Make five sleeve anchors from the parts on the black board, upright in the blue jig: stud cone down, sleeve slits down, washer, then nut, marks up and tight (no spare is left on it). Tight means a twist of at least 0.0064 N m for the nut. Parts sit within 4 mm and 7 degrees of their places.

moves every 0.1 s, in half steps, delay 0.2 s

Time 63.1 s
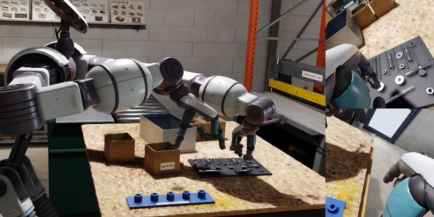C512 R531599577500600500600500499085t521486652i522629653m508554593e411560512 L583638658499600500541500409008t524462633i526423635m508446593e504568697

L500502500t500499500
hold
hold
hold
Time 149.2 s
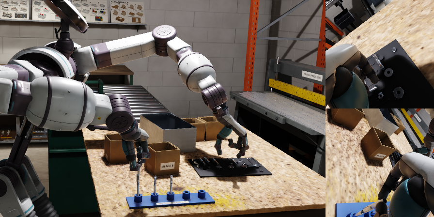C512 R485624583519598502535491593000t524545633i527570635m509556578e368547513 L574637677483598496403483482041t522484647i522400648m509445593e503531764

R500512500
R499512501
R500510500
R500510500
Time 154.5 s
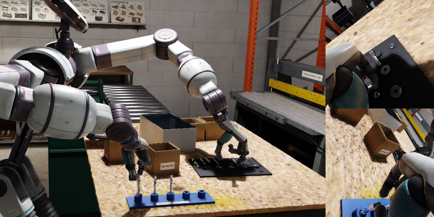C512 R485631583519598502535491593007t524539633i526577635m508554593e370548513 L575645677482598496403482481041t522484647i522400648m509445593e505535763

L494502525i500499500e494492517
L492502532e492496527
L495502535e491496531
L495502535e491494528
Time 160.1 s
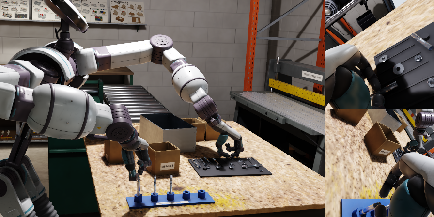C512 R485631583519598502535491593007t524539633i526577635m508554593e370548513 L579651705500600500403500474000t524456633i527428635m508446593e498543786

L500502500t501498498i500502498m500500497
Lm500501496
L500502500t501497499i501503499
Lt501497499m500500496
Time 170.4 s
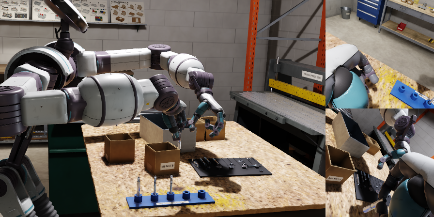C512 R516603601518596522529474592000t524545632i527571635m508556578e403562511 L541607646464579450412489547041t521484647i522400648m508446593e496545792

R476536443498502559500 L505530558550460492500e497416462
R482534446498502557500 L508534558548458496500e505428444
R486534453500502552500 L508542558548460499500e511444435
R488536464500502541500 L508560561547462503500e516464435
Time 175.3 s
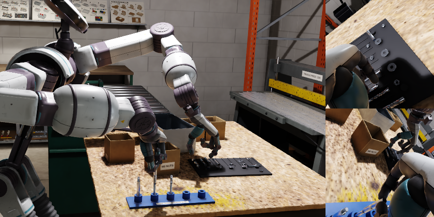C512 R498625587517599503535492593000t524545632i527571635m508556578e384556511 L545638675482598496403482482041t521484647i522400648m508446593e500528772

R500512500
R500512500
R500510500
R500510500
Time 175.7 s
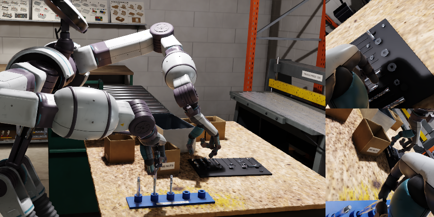C512 R498628586517599503535492593000t524545632i527571635m508556578e384556511 L545638675482598496403482482041t521484647i522400648m508446593e500528772

R500512500
R500512500
R500512500
R500512500
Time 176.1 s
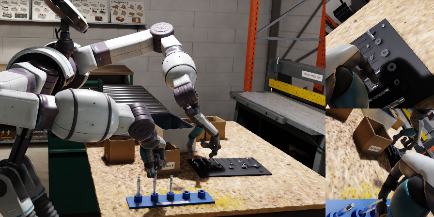C512 R498630586517599503535491593000t524545632i527571635m508556578e385557511 L545638675482598496403482482041t521484647i522400648m508446593e500528772

R500512500
R500512500
R500512500
R500512500
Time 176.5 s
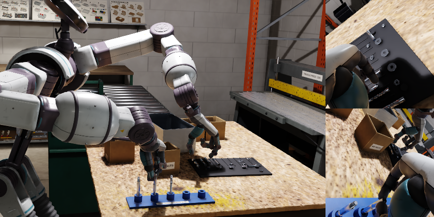C512 R498633586517599503535492593000t524545632i527571635m508556578e385557511 L545638675482598496403482482041t521484647i522400648m508446593e500528772

R500510500
R500510500
R500510500
R500512500
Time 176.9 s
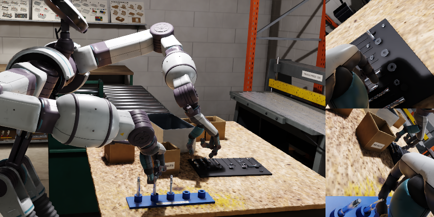C512 R498635586517599503535491593000t524545632i527571635m508556578e386557511 L545638675482598496403482482041t521484647i522400648m508446593e500528772

R500510500
Rt502506498
R500500500
hold
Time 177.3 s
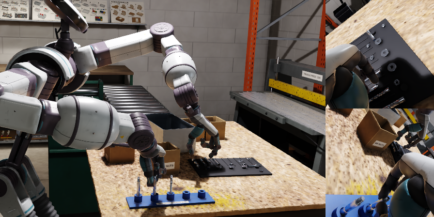C512 R498637586517599503535492593000t524545632i527571635m508556578e386557511 L545638675482598496403482482041t521484647i522400648m508446593e500528772

hold
Rt500503499i500497498
Rt499500500i500499500
Rt500499500i500501500
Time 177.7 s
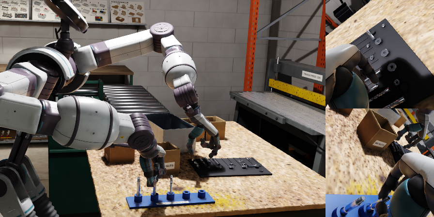C512 R498637586517599503535492593000t525545633i527571635m508556578e386557511 L545638675482598496403482482041t521484647i522400648m508446593e500528772

hold
Rt501499500i500501500
Rt500498500i500502500
Rt500496500i499504500
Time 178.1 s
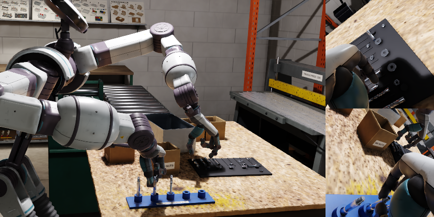C512 R498637586517599503535492593000t524543633i527572635m508556578e386557511 L545638675482598496403482482041t521484647i522400648m508446593e500528772

hold
Rt500498500m500499506
Ri500501500m500498509
Ri500501500m500498509
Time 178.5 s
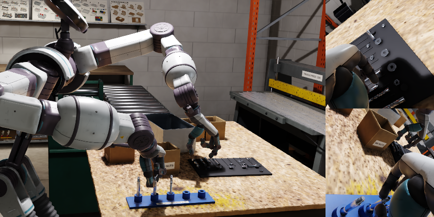C512 R498637586517599503535492593005t525540633i526576635m508556578e386557511 L545638675482598496403482482041t521484647i522400648m508446593e500528772

Rm500500508
R500496500
R500492500m500501504
R500478500
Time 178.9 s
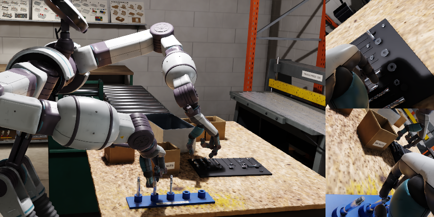C512 R498637586517599503535492593006t524539633i526577635m508553589e386557511 L545638675482598496403482482041t521484647i522400648m508446593e500528772

R500462500
R500462500
hold
hold
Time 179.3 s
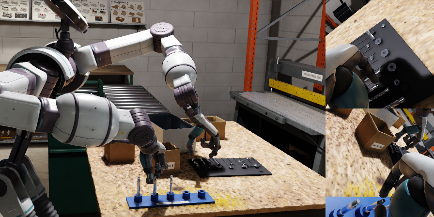C512 R498632586517599503535492593006t524539633i526577635m509554593e385556511 L545638675482598496403482482041t521484647i522400648m508446593e500527772

hold
R500500500 L501504499
L503518500
L503534500
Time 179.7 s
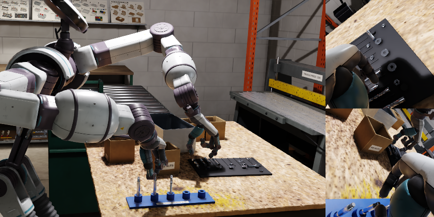C512 R498631586517599503535492593006t524539633i526577635m508554593e385556511 L545638675482598496403482482041t521484647i522400648m508446593e500528772

L503538500500498497500
L501532501
L498520510e501508501
L497508520e495498513
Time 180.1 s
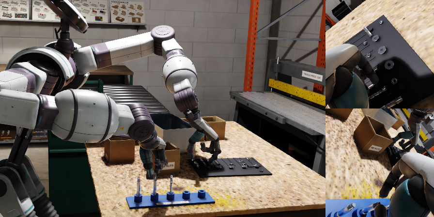C512 R498630586517599503535492593006t524539633i526577635m508554593e385556511 L546644675483598496403483482041t521484647i522400648m508446593e502532771

L493502537e488492531
L491502546
L493502542i499498500
L495504527
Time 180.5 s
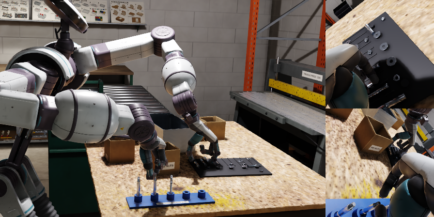C512 R498631586517599503535491593006t524539633i526577635m508554593e385556511 L545646679484599496403483482041t521484647i522401648m508446593e501532774

L498502513
L500502503
L500500497
L500496494
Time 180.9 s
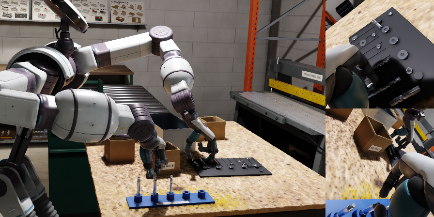C512 R498630586517599503535492593006t524539633i526577635m508554593e385556511 L544646685484599496403483482041t521484647i522400648m508446593e498532780

L502484496
L501476499
L500480500i500501500
hold
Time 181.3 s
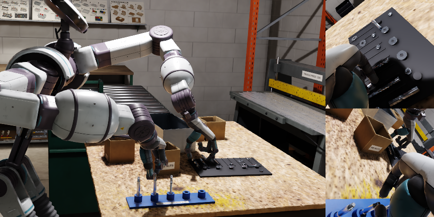C512 R498630586517599503535492593006t524539633i526577635m508554593e385556511 L544644684483599496403483481042t521484647i521399648m508446593e498530780

hold
hold
L501484507t501498497i501502497e493482504
L502468517502500496500t502495491i502505491
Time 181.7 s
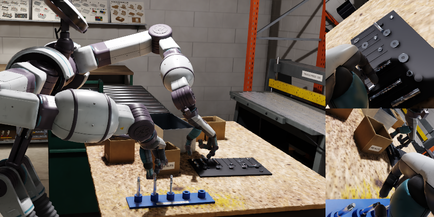C512 R498630586517599503535492593006t524539633i526577635m509554593e385556511 L544642684483599496403483481041t521484647i522400648m508446593e498530780

L507470543502500487500t503492487i503507488
L512490565503500483500t502491490i502508491
L518500571502500484500t501490495i502509496
L518502563502500487500t500491499i501510499e477528560
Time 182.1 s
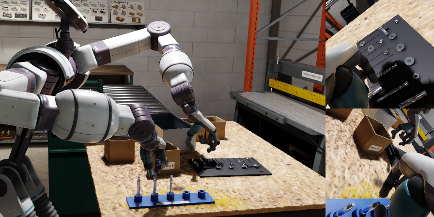C512 R498631586517599503535491593006t524539633i526577635m509554593e385556511 L545637690489599497402489481030t524477636i524407637m508446593e494526787

L511508541503500489500i501510500e486534546
L505514523503500492500t500496500i501505500
Lt500496500i500504500
L499504501500500497500t500503499i500502499
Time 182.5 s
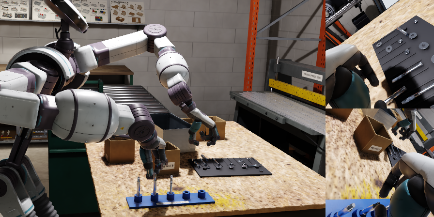C512 R498630587517599503535492593006t524539633i526577635m508554593e385556511 L549638702498600499402498481014t524467634i526419635m508446593e490531796

Lt500499498i501507498m500500498
Lt500500499i500501500m500500501
L501500501t500497501m500500501
Lt500496501
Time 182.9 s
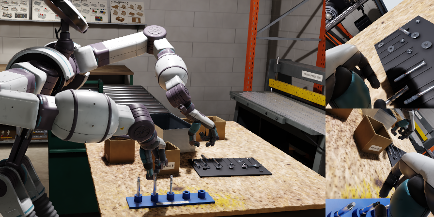C512 R498630586517599503535491593006t524539633i526577635m508554593e385556511 L549639702500600499402500481011t524466632i527424634m508446592e490532796

L503500500t501497499i501504499m500500498
Lt500499500i500499500m500499500
Lt500499500
Lm500500501
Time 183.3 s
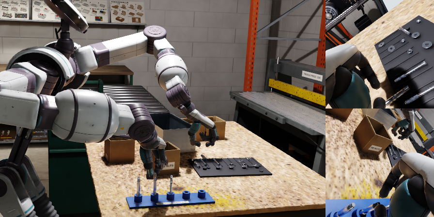C512 R498630586517599503535492593006t524539633i526577635m509554593e385556511 L549639703500600499402500481007t525462633i527424635m509446592e490532796

hold
hold
L502512493500494500500
L505524485501488501500
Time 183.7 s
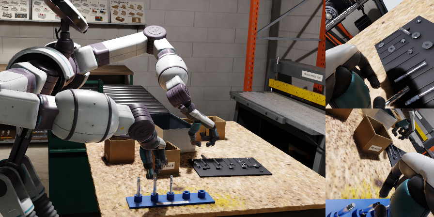C512 R498630586517599503535492593006t524539633i526577635m509554593e385556511 L549639703500600499402500481008t524462633i526421635m509446593e490532796

L506534480501484501500
L509536480501484499500
L505536487501488499500e521520470
L502530493500492500500e515514475
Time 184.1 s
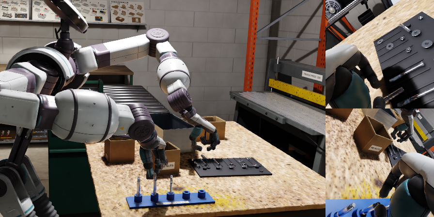C512 R498631586517599503535492593006t524539633i526577635m508554593e385556511 L550645699500600500404500471008t524462633i526421635m509446593e495537790

L500520497
L499516499
L500508500
L500506500
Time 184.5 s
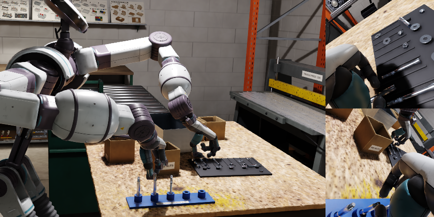C512 R498630586517599503535492593006t524539633i526577635m509554593e385556511 L550650698500600500405500468008t524462633i526421635m509446593e497539787

L500504500
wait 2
Lt500496500i500503501
Lt500495500i500504501
hold
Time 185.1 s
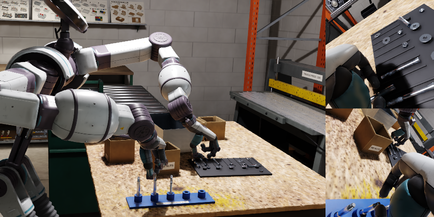C512 R498630586517599503535492593006t524539633i526577635m508554593e385556511 L551651698500600500405500468007t524461633i526422635m509446593e497540787

Lt500497500i501504500
Lt500498500i501504500
Lt500497500i501504500
Lt500497500i500504501
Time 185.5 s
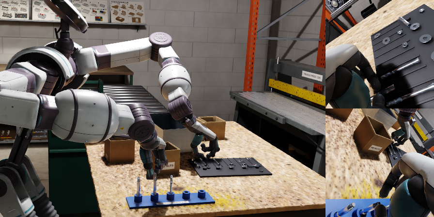C512 R498630586517599503535492593006t524539633i526577635m508554593e385556511 L551651698500600500405500468000t524456633i527428635m509446593e497540787

Lt500496500i500504501
L499502501t500500499i499500500
Lt500498498i500502498m500500497
Lt501498498i501503497m500501496
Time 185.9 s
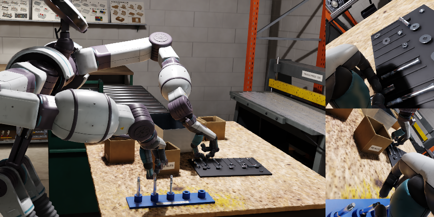C512 R498630586517599503535492593006t524539633i526577635m509554593e385556511 L551651698500600500405500468000t524455634i527430636m509446593e497540787

Lt501496499i501504498
L500502500m500500496
Lm500500496
Lm500500496
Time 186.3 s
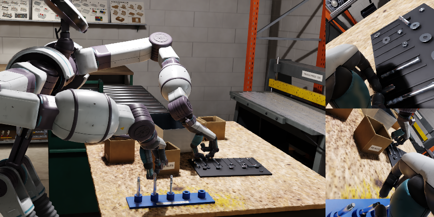C512 R498630586517599503535492593006t524539633i526577635m508554593e385556511 L551651698500600500405500468000t525455633i527430635m509446588e497540787

L501504499m500500496
hold
L500502500t500497499m500500496
hold
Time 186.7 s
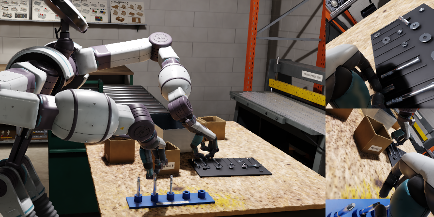C512 R498630586517599503535492593006t524539633i526577635m508554593e385556511 L551651698500600500405500468000t524454633i527430635m509446583e497540787

Lm500499497
hold
hold
R501476501 L500498500
R504450507502498496500 L500492500
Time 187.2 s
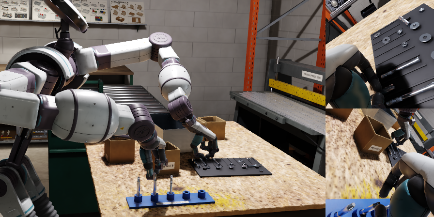C512 R498630586517599503535492593006t524539633i526577635m508554593e385556511 L551651698500600500405500468000t524454633i527430635m509445579e497540787

R516432526505490487500 L500484500
R530428546509482480500 L500478500
R543434566513478476500 L500464497
R554444578516476474500 L500446494496504498500e485470514
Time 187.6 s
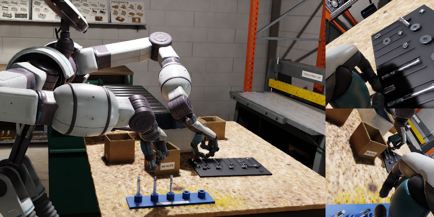C512 R501619590523597506530487595006t524539633i526577635m509554593e386556511 L550648698500600500405500468000t524454633i527430635m509445579e497538787

R560452584516474474500 L498424477486512497500e475462529
R559456587518476472500 L494410462477520496500e468464541
R558456588519476474500 L490402449469528496500e461478555
R559456587521476475500 L490404443462534495500e458494564
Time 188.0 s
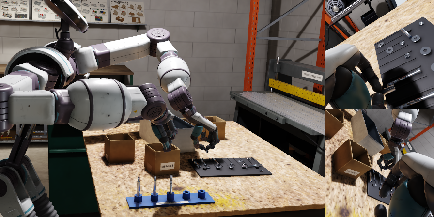C512 R513607607538590522509473596006t524539633i526577635m508554593e401562511 L550636695501600493404499474000t524454633i527430635m509445579e492531793

R561458588522476477500 L490418443458538496500e460510565
R562462587523476478500e595532523 L495438445455540501500e466524560
R562462584526476481500 L495450445453542506500e473532550
R560462578525478482500 L498452445453540506500e482526533
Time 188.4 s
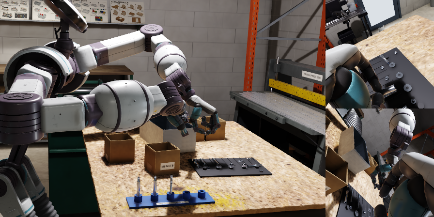C512 R524599624546580539489461592006t524539633i526577635m508554593e415567513 L548618683501596472400499495000t524454633i527430635m509445579e486531802

R550470565522482485500 L499458449456538509500e492528521
R538476552516484488500 L499462452460534510500e501546516
R530480541513488491500e553546530 L500466456463530510500e508566509
R526482533512492492500e540550528 L500468459466528510500
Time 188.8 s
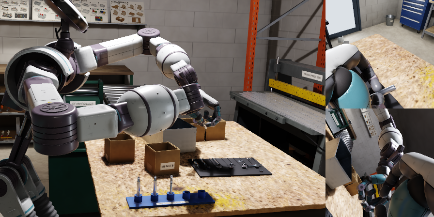C512 R537590643547564560468449580006t524539633i526577635m508554593e438577521 L546607669482581444404497528000t524454633i527430635m509445579e483538809

R516494523507494496500e526540519 L501476466471524510500
L501482475477518508500
R500498500501500499500 L499490484486510505500
L497494494491504503500
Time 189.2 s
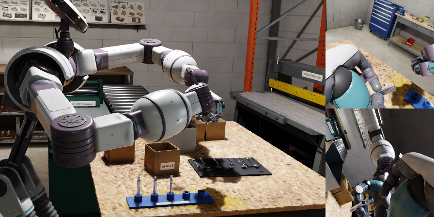C512 R542586649546558567461445574006t524539633i526577635m508554593e444584525 L545600661465566434411498546000t524454633i527430635m509445579e486554809

R497500500
L500502500
Li501505497m500499499
hold
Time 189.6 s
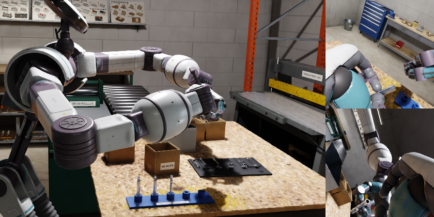C512 R542586649547557567461445574006t524539633i526577635m508554593e444584525 L545598660462563432413500548000t524454633i527430635m509445579e486557809

hold
L500502497
hold
R500502500
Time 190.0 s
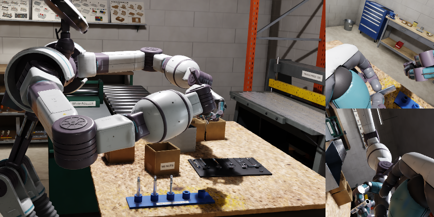C512 R542586649546558567461445574006t524539633i526577635m508554593e444584525 L545599660462562432412500548000t524454633i528430635m509444578e486558809

hold
hold
R498510513497502500500e504510504
R496522525493504498500e507516507
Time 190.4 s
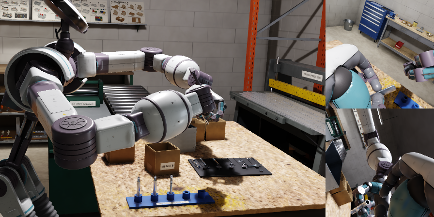C512 R542586649547558567461445574006t524539633i526577635m508554593e444584525 L545599659462562432412499548000t524454633i528430635m509444578e486558809

R500530533493506498500e510518510
R506528530494504497500e512512510
R508528526e514508509
R508522520e512508507
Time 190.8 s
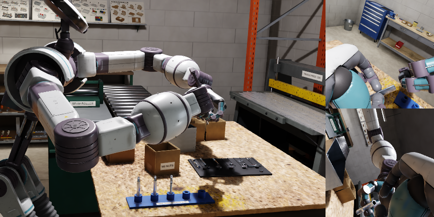C512 R542591654549560564462449577006t524539633i526577635m508554593e446587527 L545599659462562432412500548000t524454633i528430635m509444578e486557809

R505512509500502500500e505508506
Re500506503
R499500499
hold
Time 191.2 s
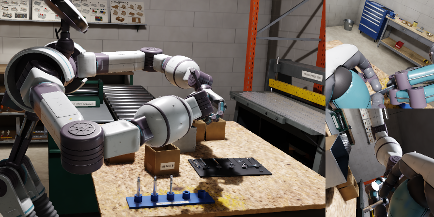C512 R544595657550560563463450578006t524539633i526577635m508554593e448589529 L545599659462562432412499548000t524454633i528430635m509444578e486557809

hold
L500500500
R501498501
hold
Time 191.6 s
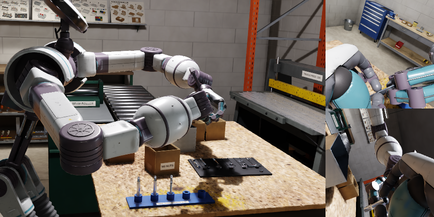C512 R543595657550560563463450578006t524539633i526577635m508554593e448589529 L545599659462562432412499548000t524454633i528430635m509444578e486557809

hold
hold
R499500499t499503500i500497500
R499502499t500505500i501495500
hold
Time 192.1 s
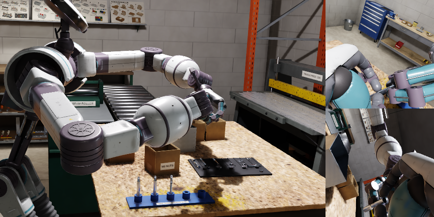C512 R543595658550560563463450578006t524539633i526577635m508554593e448589529 L545599659462562432412500548000t524454633i528430635m509444578e486557809

Rt500503500i500495500
Rt500498500i500495500
Rt500500499i500499499
Rt501504498i501497498m500500497
